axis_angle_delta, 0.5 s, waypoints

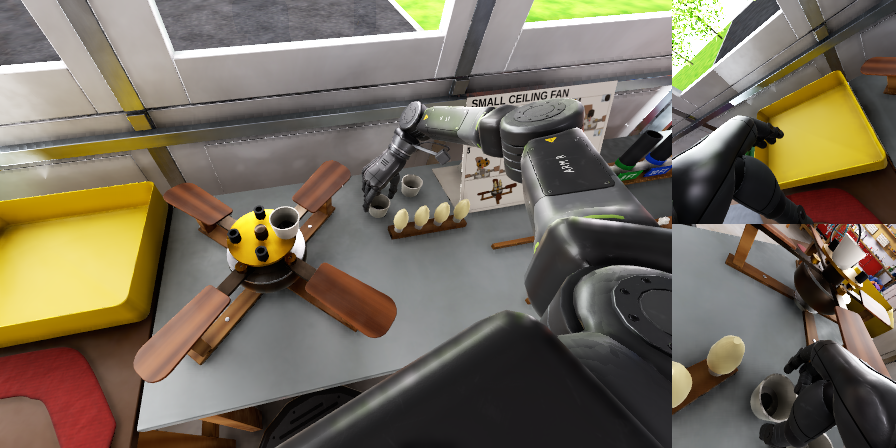R 476 -388 49, 0 0 -100, -12 99 0, 47, tips 15 4 124, 15 89 125, 6 43 74, -10 40 66, -21 39 60. L 447 350 325, 0 0 -100, -100 0 0, 96, tips 15 12 123, 21 -106 124, 4 -106 125, -13 -107 122, -28 -104 102. Base. Head -28 52. Camera 61 -35 641, 54 -29 -79, -47 -88 0

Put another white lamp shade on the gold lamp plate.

right position: 0.0 0.1 -0.5; rotation: -0.54 -0.82 -0.17 0.1; gripper: 4.2; thumb: -0.1 0.5 0.0; index: 0.0 -0.6 0.0; middle: 0.0 0.0 0.0; ring: 0.0 0.0 -0.1; little: 0.0 0.0 0.0
left position: 0.0 0.0 0.0
base: 0.0 0.0 0.0
head: 0.1 -0.1
